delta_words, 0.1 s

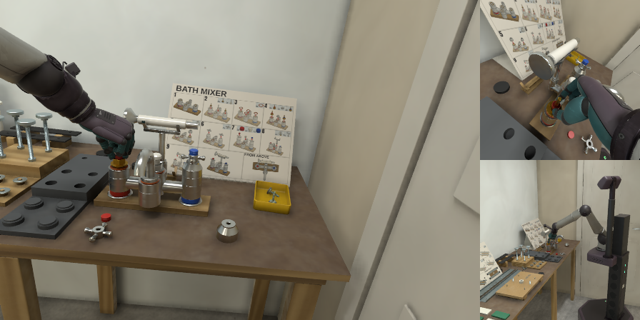R -260 277 656, -6 94 35, 97 -3 25, 6, tips 14 31 125, 16 60 126, 6 45 63, -10 42 56, -22 42 51. Base. Camera 407, 4 36 93, 99 -12 0

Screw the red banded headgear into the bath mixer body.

R left 2 down 1 cw 31 tipright 1 close 6t503515496i502486495m500500500r500500500l501500500 B500500500
